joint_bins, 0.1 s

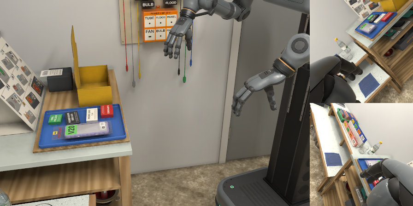R joints -9 32 -20 133 27 -73 4, 446 -173 1041, 0 1 -100, 85 52 0, 96, tips 17 -13 122, 29 106 123, 6 107 125, -18 107 121. L joints -19 79 -29 133 18 -36 48, 401 274 998, 0 1 -100, -95 32 0, 96, tips 17 13 122, 29 -106 123, 6 -107 125, -18 -107 121. Torso joints 848. Base. Camera 997 999 1490, -30 -83 -47, -94 35 -1

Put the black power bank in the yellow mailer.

129 128 128 127 129 128 128 255 128 128 128 128 128 128 128 128 128 128 128 128 130 128 127 127 129 127 127 255 128 128 128 128 128 128 128 128 128 128 128 128 128 131 128 128
